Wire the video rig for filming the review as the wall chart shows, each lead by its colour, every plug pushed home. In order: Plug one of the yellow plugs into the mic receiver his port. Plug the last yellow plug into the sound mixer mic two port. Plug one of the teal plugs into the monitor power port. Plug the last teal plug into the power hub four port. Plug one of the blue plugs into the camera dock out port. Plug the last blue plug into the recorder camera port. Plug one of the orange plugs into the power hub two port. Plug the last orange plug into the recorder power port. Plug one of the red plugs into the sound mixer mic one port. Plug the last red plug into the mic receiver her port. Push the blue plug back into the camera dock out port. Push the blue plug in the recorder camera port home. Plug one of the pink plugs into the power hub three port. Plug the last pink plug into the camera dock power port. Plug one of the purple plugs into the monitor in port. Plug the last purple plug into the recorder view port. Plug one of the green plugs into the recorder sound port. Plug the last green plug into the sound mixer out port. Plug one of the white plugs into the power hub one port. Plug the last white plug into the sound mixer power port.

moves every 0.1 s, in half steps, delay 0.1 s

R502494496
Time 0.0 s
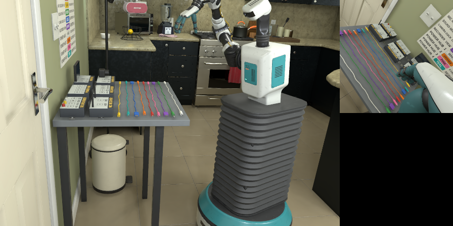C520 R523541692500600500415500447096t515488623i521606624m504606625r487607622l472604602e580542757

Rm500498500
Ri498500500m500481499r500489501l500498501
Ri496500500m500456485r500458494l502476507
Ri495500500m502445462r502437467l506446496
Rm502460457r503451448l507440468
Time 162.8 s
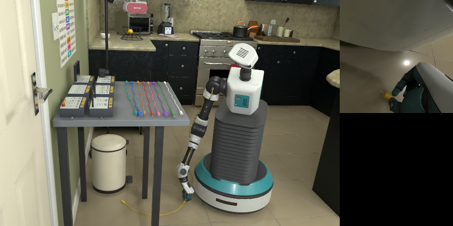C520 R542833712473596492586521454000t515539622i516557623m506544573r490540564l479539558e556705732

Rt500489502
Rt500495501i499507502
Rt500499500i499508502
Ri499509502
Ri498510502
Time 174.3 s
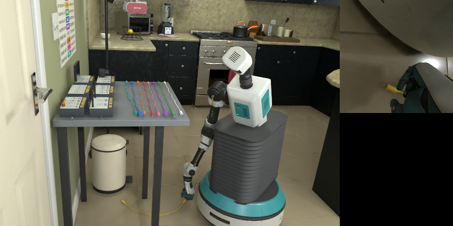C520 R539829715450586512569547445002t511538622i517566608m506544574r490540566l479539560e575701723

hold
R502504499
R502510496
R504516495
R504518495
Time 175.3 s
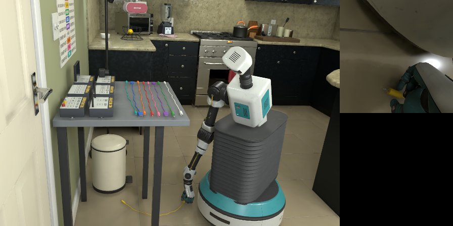C520 R540835714450586512569547445001t511538622i518565607m506544574r490540566l479539560e568704712

hold
hold
Rt498492501
Rt502511498i500501501
Rt503514497
Rt503514496i500501500
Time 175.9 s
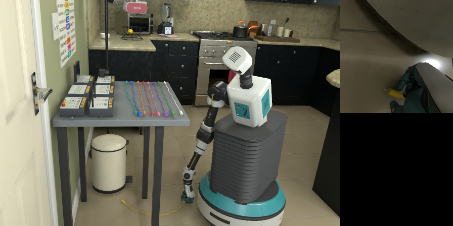C520 R540835713451586511569546445003t511537622i518564607m506544574r490540566l479539560e567704711

Rt503513495
Rt503513495
Rt503512496i500500501
hold
hold
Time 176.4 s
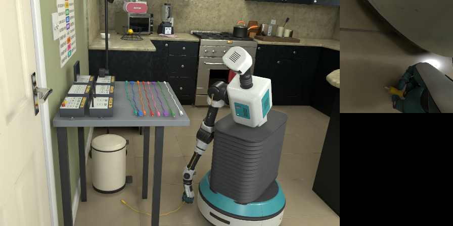C520 R540835714451586511569547445000t512547621i518566606m506544574r490540566l479539560e567704711

hold
R501496502
hold
R500494500
R502490499
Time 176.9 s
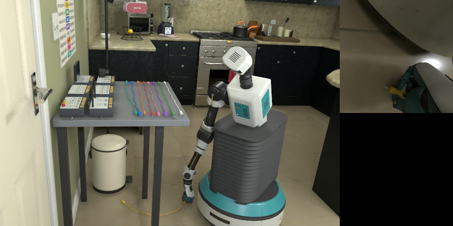C520 R539835714451586511569547445000t512548621i518566606m506544574r490540566l479539560e567704712

R502488499
R502484499
R501482502t502507497
R503482500t501506497
R500482500t500505498
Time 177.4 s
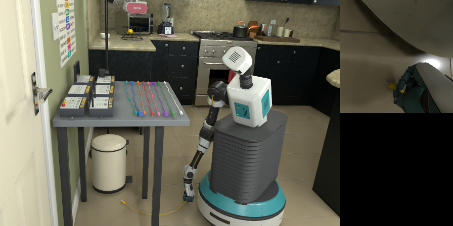C520 R540832714451586512569547445000t515555618i518566607m506544574r490540566l479539560e572703717

R500486500
hold
hold
R500496500
hold
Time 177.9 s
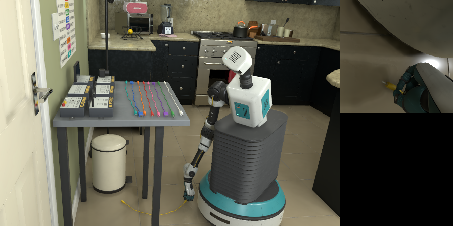C520 R540830714450586512569547445000t514556618i518566607m506544574r490540566l479539560e574702720

Rt500491502i499503500
R500492500t501474499
R502488499t502463490
R500486500t501470488
R500488500t501488490
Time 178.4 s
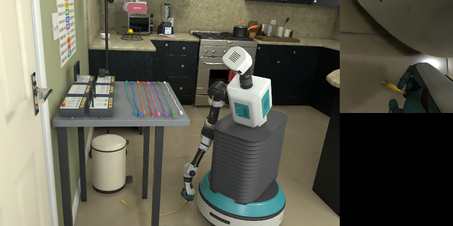C520 R540829714450586512569547445014t516528613i517569607m506544574r490540566l479539560e575702722

Rt501501496
R502494499t501507498i501498499m500500499r500500499l500500499
Rt500502500i500501500m501500500r500500499l499500500
Ri500501500r500499500l500500501
Rr500500501l500500501
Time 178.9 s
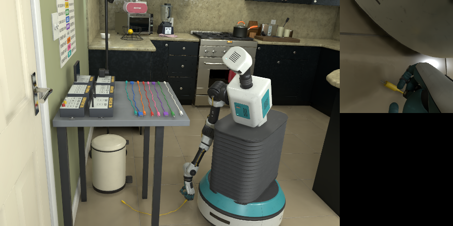C520 R540828714450586512569547445017t517525606i517569607m507544574r490540566l478539560e577701723

Rl501500500
Rm499500500
hold
hold
Rt498490502i498511503
Rt498488505i498512505
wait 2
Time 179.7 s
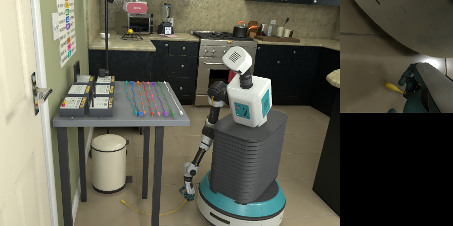C520 R540828714450586512569547445033t515514610i515580611m506544574r490540567l479539560e577701723

Ri500501501
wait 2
Rt500502499i500498500r500500499
Rt500506499i500494499m500500499r500500498l500500499
Rt500502500i500498500m501500500r500500499
Rt501505499i501495499m500500498r500500498l500500498
Rt501507498i501493498m500500497r500500497l500500497
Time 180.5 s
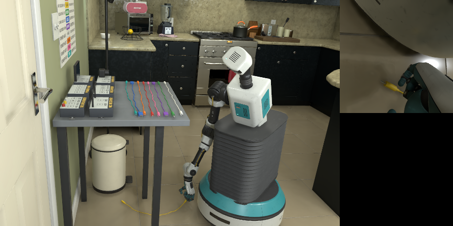C520 R540828714450586512569547445031t515516611i515578612m506544574r490540565l479539559e577701723

Rt501509498i501491498m500500497l501500497
Rt500495499i500505498m500500502r500500502l500500502
Rt499496500i500505497r500500502l500500502
Rt498506500
Rt498513500
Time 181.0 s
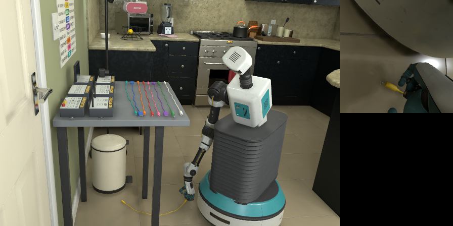C520 R540828714450586512569547445027t515518609i516577608m506544574r490540565l479539558e577701723

Rt498513499
Rt500513499
Rt502512499
Rt503512498
Rt502512497
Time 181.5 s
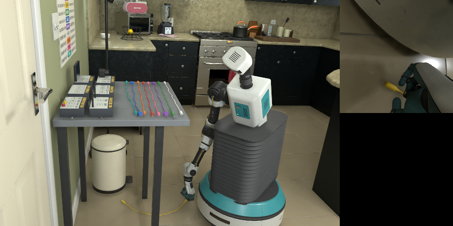C520 R540828714450586512569547445006t514539608i516576608m506544574r490540565l479539558e577701723

Rt501512497
Rt501510498
Rt501508499
Rt500507500
Rt499505502
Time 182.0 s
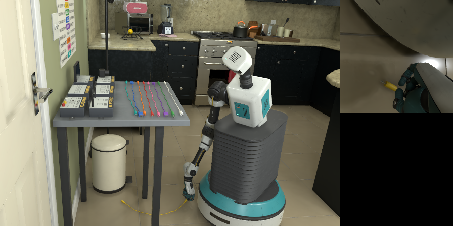C520 R540828714450586512569547445000t516555605i516576608m506544574r490540565l479539558e577701723

Rt498503503
Rt498500504
R498500501502498496500t498499504
R497502502504498492500t498499503
R496502501504498492500t498499503
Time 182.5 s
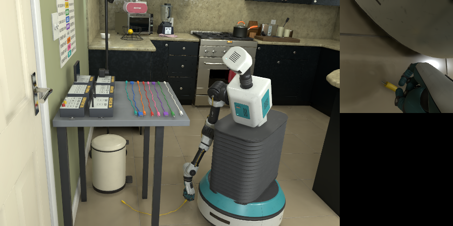C520 R540829714452587512570547446000t514557611i516576608m506544574r490540565l479539558e576701723

R498502501504498492500
R498502501504498492500t499499502
R497502502504498492500
R498504504506498491500t499499502
R497502502504498492500
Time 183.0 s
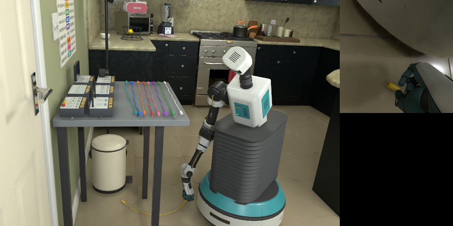C520 R539830715459590515575543449000t512555614i516576608m506544574r490540565l479539558e571703718

R497500500
hold
hold
Rt500500501
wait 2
Rt499499501
R500494500
hold
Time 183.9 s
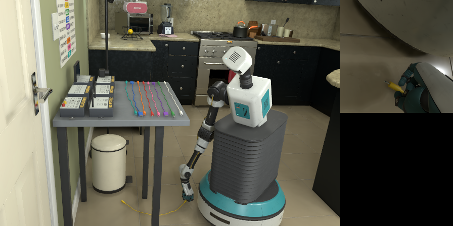C520 R539831715460591515576542450000t511554617i516576608m506544574r490540565l479539558e569703717

hold
hold
R501504502
R504510502
R503512500
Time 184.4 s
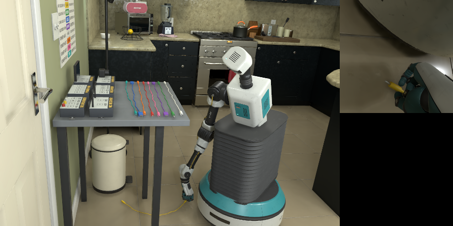C520 R539832715460590515576542450000t510553617i516576608m506544574r490540565l479539558e569703716

R503510500
R500508500
R501506502
R500502500t499500499
R500500500t499499500e459500456
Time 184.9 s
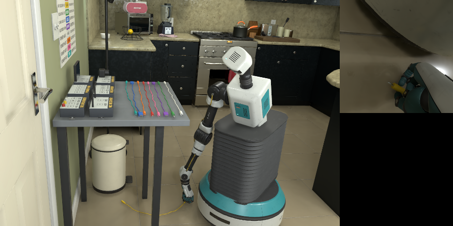C520 R539835715460590515576542450000t510553618i516576608m506544574r490540565l479539558e562704708

Rt499498500
hold
hold
Rt500501499
Rt502505498
